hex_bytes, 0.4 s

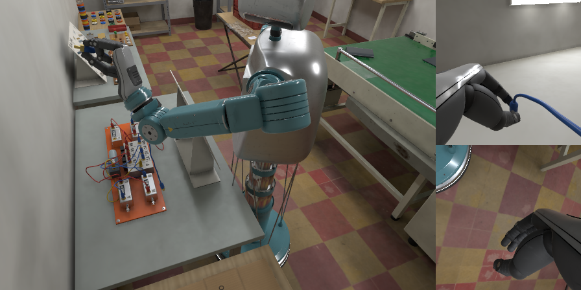R 326 1225 1348, 71 70 9, -70 67 25, 25, tips 15 27 124, 21 67 125, 4 67 126. L -275 269 610, -92 -21 34, -26 96 -12, 3, tips 12 -33 124, 16 -56 126, 7 -45 63. Base. Camera 1795, 1 67 75, 100 -2 0

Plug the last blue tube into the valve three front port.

800800800800800800BC78008008008008008008008008008696EA86787F8717A0FFF8018038058057F67FA8008007F2800800800
